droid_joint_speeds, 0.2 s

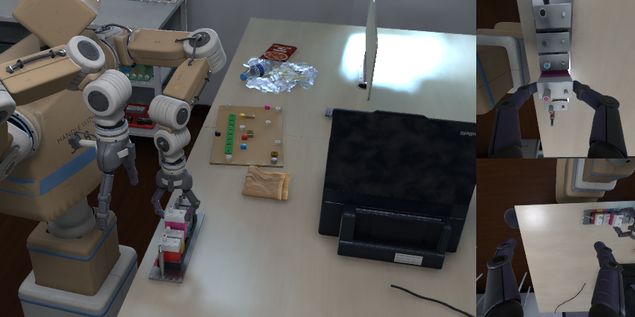R joints 153 36 -113 126 -74 48 86, 281 -248 385, 0 0 -100, 0 100 0, 126, tips 0 -74 146, 0 74 147. L joints 102 -5 -112 107 -65 3 26, 284 47 121, 0 0 -100, 100 9 0, 48, tips 0 32 146, 0 -33 146. Torso joints 504. Base. Camera 724 -1097 1094, -20 81 -55, 97 25 2

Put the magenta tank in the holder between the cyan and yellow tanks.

[0.00, 0.00, 0.00, 0.00, 0.00, 0.00, 0.00, 0.00, 0.000, 0.000, 0.000, 0.000, 0.000, 0.000, -0.16, -0.04, -0.12, -0.10, 0.06, -0.14, -0.07, 0.74, 0.000, 0.000, 0.000, 0.000, 0.000, 0.000, 0.000, 0.000, 0.000, 0.00]
